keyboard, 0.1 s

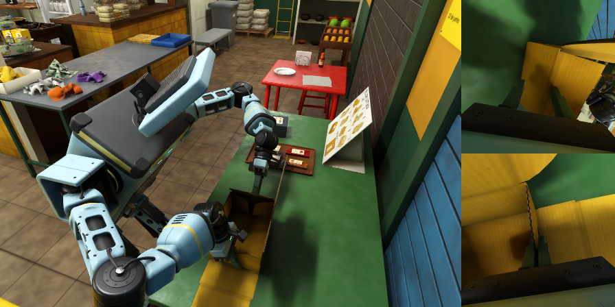R 30 785 530, 41 91 -12, -29 1 -96, 4. L 103 723 782, -21 69 -69, -20 -72 -66, 52. Base. Camera 810, 1 57 82, 100 -1 0

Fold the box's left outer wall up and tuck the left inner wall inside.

R> x4 L> a2 s6 i5 l1 z2
